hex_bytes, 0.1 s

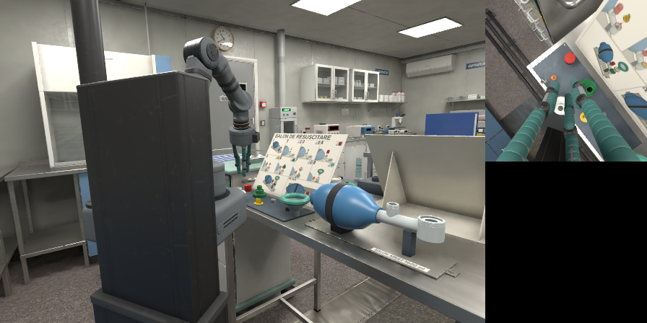R -3 201 1088, 1 94 33, 79 -21 57, 28. Base. Camera 1199, -1 15 99, 100 4 0

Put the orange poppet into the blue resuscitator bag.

8717BE86388B74A817C87800800800
